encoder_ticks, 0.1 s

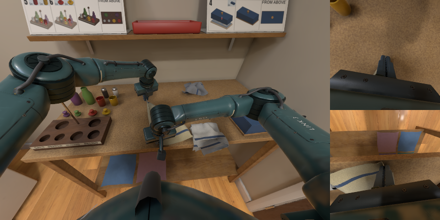R joints 81 21 -93 117 -116 86 86, 386 -7 57, 28 7 -96, -21 98 1, 4. L joints 102 1 -119 54 96 -69 78, 642 50 108, 34 15 -93, 42 -91 1, 2. Torso joints 301. Base. Head -6 41. Camera 113 -8 477, 75 -7 -66, -10 -100 0
2974,2286,987,3380,723,3026,3021,4,3208,2058,690,2658,3138,1268,2932,2,301,0,0,2048,1984,2519

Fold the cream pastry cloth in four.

2971,2290,985,3382,725,3023,3020,1,3208,2058,690,2658,3138,1268,2931,0,301,0,0,2048,1985,2519
